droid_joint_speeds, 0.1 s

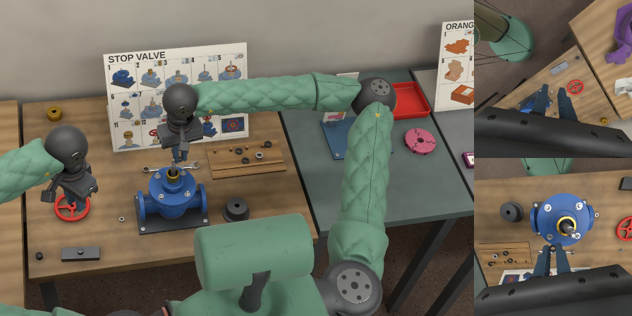R joints 98 32 -89 117 -78 93 -100, 617 -7 979, -7 -1 -100, -9 100 -1, 12. L joints 142 68 -116 139 -61 91 14, 458 283 1093, 0 0 -100, 81 59 0, 20. Torso joints 550. Base. Camera -459 309 2437, 56 -25 -79, -29 -95 10

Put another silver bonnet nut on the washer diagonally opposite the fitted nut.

[-0.04, 0.03, -0.04, 0.06, -0.06, -0.04, 0.02, 1.00, 0.02, -0.01, 0.02, -0.02, 0.04, 0.02, -0.01, 0.82, -0.021, 0.000, 0.000, 0.00]
